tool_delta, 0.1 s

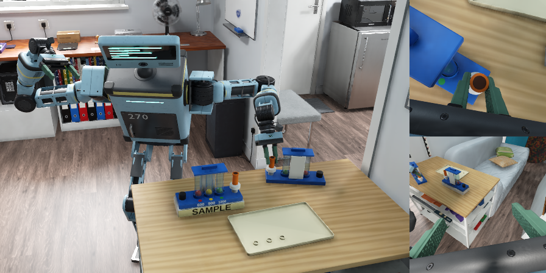R -569 553 1613, 64 42 -64, -59 -25 -76, 110. L 295 890 1515, 13 84 -52, -97 0 -25, 24. Base. Camera 975, 0 46 89, 100 -1 0

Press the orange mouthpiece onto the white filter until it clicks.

R500500499 L502501496500500500488 B500500500
